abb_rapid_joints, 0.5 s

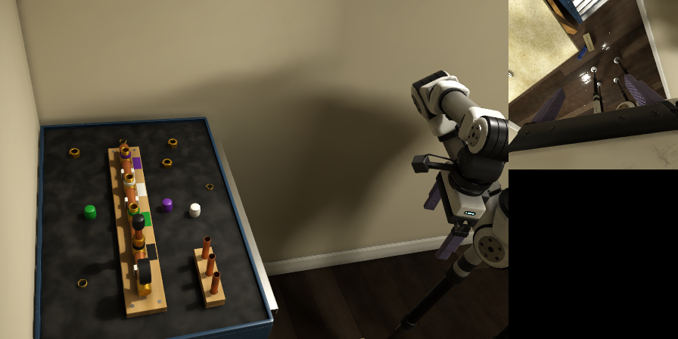R joints 53 119 -42 120 -39 109 -91, 469 105 264, 0 0 -100, 0 -100 0, 110. Torso joints 627. Base. Camera 877 728 923, -5 -73 -69, -99 -7 15
MoveAbsJ [53.0,118.9,-42.4,119.7,-38.5,108.8,-91.2], vmax, fine, tool0;
g_MoveTo 110.0;
Set_torso [626.8];
Set_base [0.0,0.0,0.0];

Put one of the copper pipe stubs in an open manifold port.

MoveAbsJ [53.0,118.8,-42.4,119.7,-38.6,108.9,-91.3], vmax, fine, tool0;
Set_base [46.3,-48.7,4.2];
